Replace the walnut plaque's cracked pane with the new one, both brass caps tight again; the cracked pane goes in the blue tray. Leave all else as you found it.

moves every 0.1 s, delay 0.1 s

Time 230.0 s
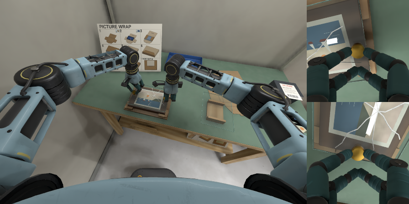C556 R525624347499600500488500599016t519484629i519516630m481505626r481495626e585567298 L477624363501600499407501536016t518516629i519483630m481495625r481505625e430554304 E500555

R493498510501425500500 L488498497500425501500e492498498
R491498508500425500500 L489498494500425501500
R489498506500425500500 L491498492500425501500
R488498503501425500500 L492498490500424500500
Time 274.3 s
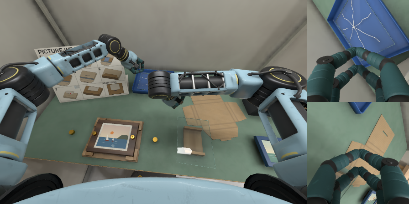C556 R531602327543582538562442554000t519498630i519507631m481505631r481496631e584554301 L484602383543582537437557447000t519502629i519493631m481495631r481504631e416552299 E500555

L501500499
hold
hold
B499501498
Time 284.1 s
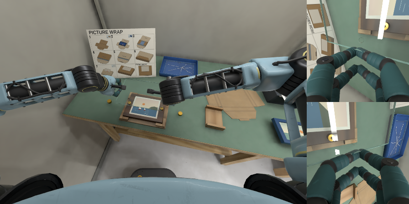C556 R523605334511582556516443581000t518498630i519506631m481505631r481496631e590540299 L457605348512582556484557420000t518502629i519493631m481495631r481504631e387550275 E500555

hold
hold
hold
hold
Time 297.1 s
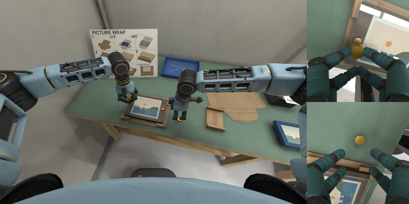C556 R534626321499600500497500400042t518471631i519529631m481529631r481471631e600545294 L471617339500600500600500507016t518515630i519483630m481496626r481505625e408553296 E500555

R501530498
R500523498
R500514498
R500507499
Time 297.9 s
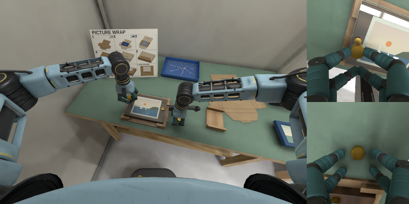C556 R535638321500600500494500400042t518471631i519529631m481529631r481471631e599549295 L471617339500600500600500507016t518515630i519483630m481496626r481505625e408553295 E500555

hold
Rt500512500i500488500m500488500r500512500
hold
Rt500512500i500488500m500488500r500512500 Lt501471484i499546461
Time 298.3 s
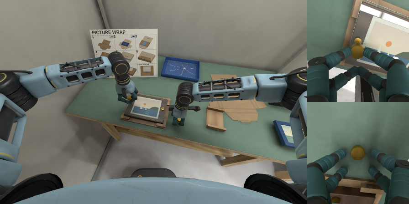C556 R535638320500600500494500400027t518479631i519522631m481522631r481478631e599549295 L471617339500600500600500507016t518515630i519483630m481496626r481505625e408553295 E500555

Rt500504499i500495499m500495499r500505499
Rt500514494i500479491m500480491r500520491
Rt500525486i500463477m500465478r500535478
Rt500532480i500455466m500459468r500541468
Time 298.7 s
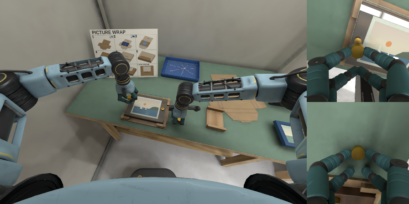C556 R535638320500600500494500400017t518484630i519518630m481505626r481495626e599549295 L471617339500600500600500507016t519515630i519483630m481496626r481505625e408553295 E500555

Rt500530482m500470476r500530476
Rt500530482i500454465m500469475r500531475
Rt500529483
hold
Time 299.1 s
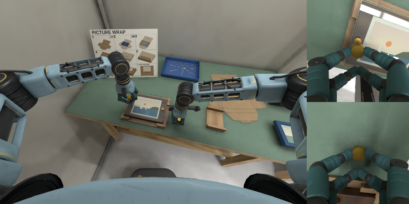C556 R535638320500600500494500400016t518485629i519518630m481505626r481495626e599549295 L471617339500600500600500507016t519515630i519483630m481496626r481505625e408553295 E500555

hold
R500493499
R500485499
R500472499
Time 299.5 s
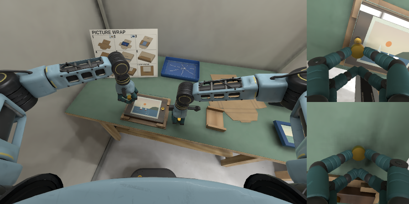C556 R535637320500600500494500400016t518485629i519518630m481505626r481495626e599549295 L471617339500600500600500507016t519515630i519483630m481496626r481505625e408553295 E500555

R499461499500499500500
R493453502500493500500
R486454505500483500500
R473466510500469500500e478484512
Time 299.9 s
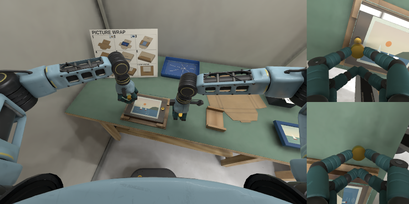C556 R534624321500600500498500400016t518485629i519518630m481505626r481495626e601544293 L471617339500600500600500507016t519515630i519483630m481496626r481505625e408553296 E500555

R463480515500458500500
R457491517500452500500
R457496517500452500500
R465499513500460500500
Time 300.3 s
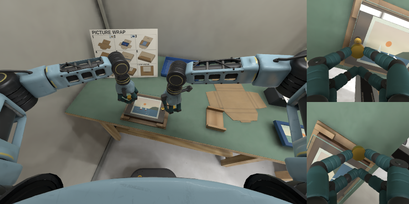C556 R522617326500600500544499410016t518485629i519518630m481505626r481495626e592540298 L471617339500600500600500507016t519515630i519483630m481496626r481505625e409553295 E500555

R474499509501470501500
R485500504501482501500
hold
hold
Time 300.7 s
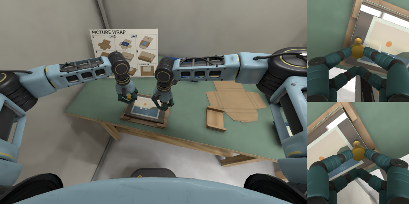C556 R514617329500600500571500430016t518485629i519518630m481505626r481495626e583542302 L471617339500600500600500507016t519515630i519483630m481496626r481505625e409553295 E500555

hold
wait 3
Rt501529484i499454464
hold
hold
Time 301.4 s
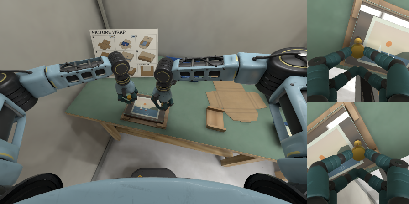C556 R513617329500600500572500430016t518485629i519518630m481505626r481495626e582542302 L471617339500600500600500507016t519515630i519483630m481496626r481505625e409553295 E500555

R501508499 L501508499
R500516500e494504502 L501516500
R500519500e495508502 L501520500
R500516500e495508502 L501517500
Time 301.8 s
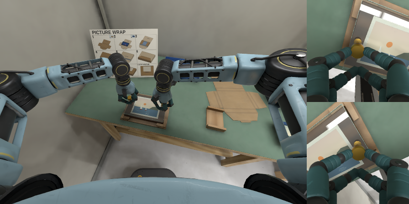C556 R513619330500600500572500430016t519485629i519517630m481505626r481495626e582543302 L472619339500600500600500507016t519515630i519483630m481496626r481505625e409554296 E500555

R500513499e497507501 L501513499t500471485i500546460
R500510499500501500500 L500510498501501500500
R500507500500508500500 L499506498501508500500
R499503501500518500500 L497504499501518500500
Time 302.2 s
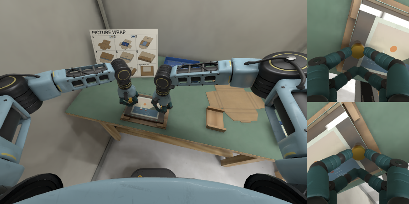C556 R513625330500600500572500430016t519485629i519517630m481505626r481495626e581545303 L472624339500600500600500507016t519516630i519484630m481496626r481505625e410556296 E500555

R498501505501537500500 L495501500500537500500t499469483i500545462
R497500508501555500500e493501502 L492501501500556501500e499496500
R498500511501568500500e492501502 L491501503500569501500e497493499
R500500512500574500500e492499502 L491501505500574501500
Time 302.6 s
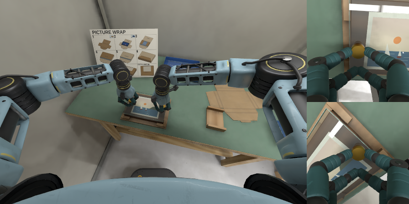C556 R513625331500600500543500410016t519485629i519517630m481505626r481495626e580546303 L470625340500600501596500472016t519516630i519484630m481496626r481505625e409556295 E500555

R503500512500576500500 L492500507499576501500
R505500511501576500500 L494501508499576501500
R508500510501576500500 L496501509499576501500
R510500508501575500500e503499499 L498501510500576500500e506497504
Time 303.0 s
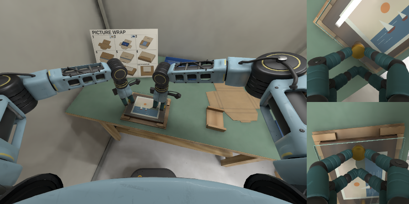C556 R513625336501600500449500414016t519485629i519517630m481505626r481495626e578546303 L467625343500600500531500405016t518516630i519484629m481496626r481505625e409555295 E500555

R512500506501575500500e505498499 L501501510500576500500
R513500503501575500500e507496498 L503501510500576501500
R513500501501576500500e508498498 L506500509500576501500
R513500498500576500500e510498497 L507501507501577501500
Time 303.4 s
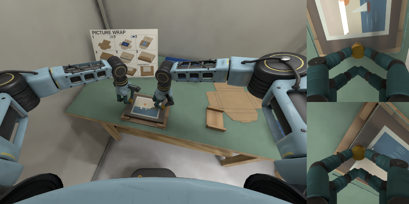C556 R516626338500600500404500473016t519485629i519517630m481505626r481495626e580546303 L467626346500600500457500410016t518516630i519484629m481496626r481505625e410554296 E500555

R513500495500576500500e510497497 L509501506501577500500
R511501493500575500500e509496497 L510501504500576500500
R510501491500575500500e509496497 L511501501500576500500
R508500489500575500500e508495497 L511501499500576500500
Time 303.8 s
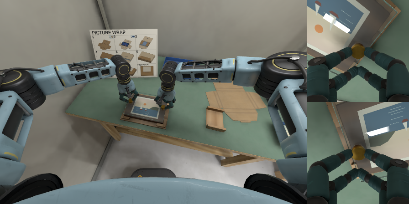C556 R520626337500600500418500557016t519485629i519517630m481505626r481495626e583544302 L470626348500600500403500476016t518516630i519484629m481496626r481505625e414553298 E500555

R505500488500576500500t500529485i500454463e506498498 L510501496500576500500
R502500487500576500500e503498499 L510501494500576500500
R499501487500576500500e500498500 L508501492501576500500
R497501487500575500500e499496500 L507501491501576500500
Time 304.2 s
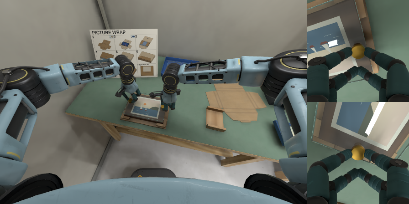C556 R521626333500600501492499600016t519485630i519517630m481505626r481495626e585543301 L474626348500600500420500559016t518516630i519484629m481496626r481505625e416553300 E500555

R494501488500575500500e497499501 L504501489500576500500
R492501490499575500500e494499502 L502501489500577500500
R490501492499576500500e491499503 L499501488499577500500
R489501494500572500500e491500503 L498501489500572500500
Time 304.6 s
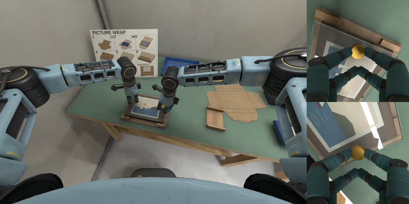C556 R520626330500600501571499570016t519484630i519516630m481505626r481495626e585542302 L476626345500600500495499600016t518516630i519484629m481496626r481505625e416552300 E500555

R492501497500551500500e494501502 L498501492500552500500
R496501498500528500500e497501501
Re497501501 Lt501469483i499544463
R500500499
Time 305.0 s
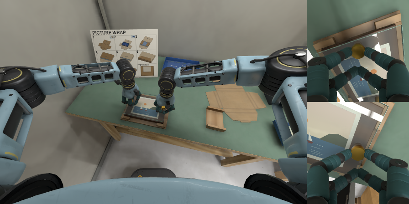C556 R517626329500600500599500512016t519484630i519516630m481505626r481495626e583542302 L475626342500600501556499583016t518516630i519484629m481496626r481505625e414552299 E500555

hold
hold
L501500500
hold
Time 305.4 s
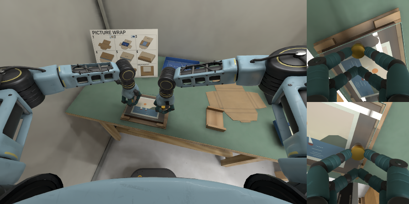C556 R517626329500600500600500510016t519484630i519516630m481505626r481495626e583541302 L475626341500600501558500581016t519516630i519484629m481496626r481505625e414552299 E500555

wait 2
R500501499500499500500t500519492i500469482m500480487r500520487 L501500500500499500500t500480491i499531482m500521487r500479487
R501501499500497500500t500503499i500494498m500496498r500504498 L501501501500497500500t500496499i500506498m500504498r500496498
R502501500500490500500t500498500i500502500m500502500r500498500 L501501502500491500500t500502500i500498500m500498500r500502500
R503500500500481500500t500496500i500503500m500504500r500496500 L502501503500481500500t500504500i500497500m500497500r500503500
R506500502500462500500t500492500i500508500m500510501r500490501 L502500505500462500500t500509500i500493500m500489501r500510501
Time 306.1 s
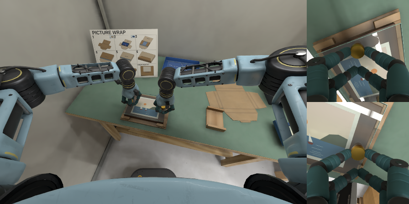C556 R517626329500600500599500514019t519483630i519518630m481506626r481494626e583541302 L475626342500600501555500583019t519517631i519482630m481494627r481507626e414552299 E500555

R509499504500444500500t500490500i500509500m500514503r500486503e506501498 L502499508500444500500t500510500i500491500m500486503r500514503
R510498506500431500500t500493501i500508501m500514504r500486504e506501498 L501498509500432500500t499506501i500490501m500485504r500515504e507501503
R510498507500427500500t500497501i500503501m500511504r500489504e505501499 L500498509500427500500i500497501m500489503r500511503e506500503
R507498509500425500500m500508502r500492502e502503499 L497498509501425500500m500492502r500507502e504501501
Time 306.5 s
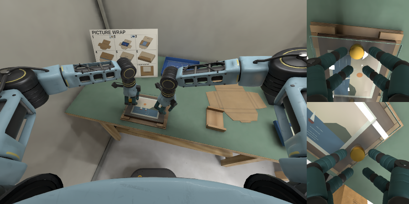C556 R520626330500600500570500571038t519473631i519527631m481520629r481480629e585542301 L476626344499600500493500600038t519527631i519472630m481480629r481520629e416553299 E500555

R505499510500425500500m500505501r500495501e500505500 L494498509501425500500r500504501e503502501
R502499511500424500500e497504501 L492499508501425500500r500503501e501503500
R499500511500425500500e495504502 L490499506500425500500e498501499
R496499510500425500500e492505503 L489499504500425500500e495501497
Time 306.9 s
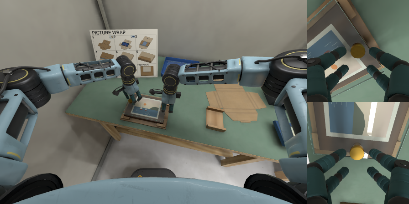C556 R522626333500600500501500600038t519473631i519527631m481525631r481475631e586543301 L474626347499600500426499568037t518526632i519473631m481475631r481525631e416553300 E500555

R494499509500425500500e491505503 L488499501501425500500e494501497
R492499507500424500500e490505504 L488499499501425500500e492501496
R491499505500424500500e489505504 L489499496501425500500e492502496
R489499503501425500500e489505503 L490499493500424500500e491501495
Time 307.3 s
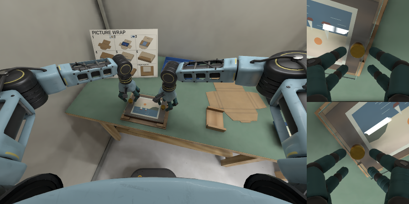C556 R520626337500600500424500565038t519473631i519527631m481526631r481474631e583544302 L470625348499600500401499487037t518526632i519473631m481474631r481526631e414553298 E500555

R489499501501425500500e489504503 L491499491500424500500e491502495
R488499498501425500500e490504503 L492499489500425500500e491502495
R489499496500425500500e491503502 L494499488500425500500e490501494
R490499493500425500500e493503502 L497499487501425500500e493500496
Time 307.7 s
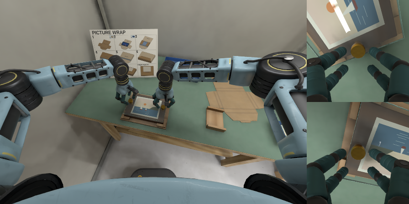C556 R516625337500600500404500473038t519473631i519527631m481526631r481474631e579545303 L467625346499600500456500410037t518526632i519473631m481474631r481526631e410554296 E500555

R491499491500424500500e494502501 L500499487501425500500e495501497
R493499489500424500500e497502501 L503499488500425500500e497502498
R496499488500425500500e499501499 L505499488500425499500e499504499
R499499487500425500500e502501500 L508499489500424500500e502503501
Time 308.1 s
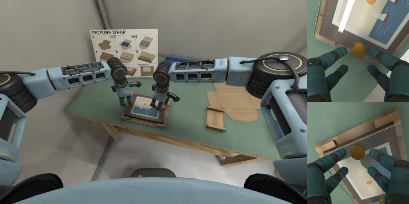C556 R513625335500600500460500408038t519473631i519527631m481526631r481474631e578546303 L467625342500600500541500409037t518526632i519473631m481474631r481526631e408554295 E500555

R501500487500425500500e504500499 L510499491500424500500e504503502
R503500488500425500500e506500499 L512500493500425500500e506505503
R505500489500429500500e506500498 L512500495501429500500e506504503
R504500492500449500500 L508500497501449500500
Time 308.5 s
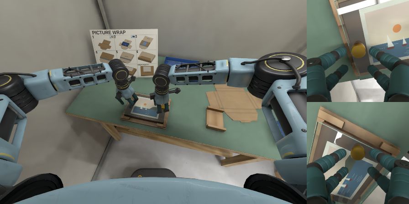C556 R513625331500600500534500406038t519473631i519527631m481526631r481474631e579546303 L469625340500600500593500463037t518526632i519473631m481474631r481526631e409555295 E500555

R503499495500472500500 L504499498500472500500
L502499499500490500500
hold
hold
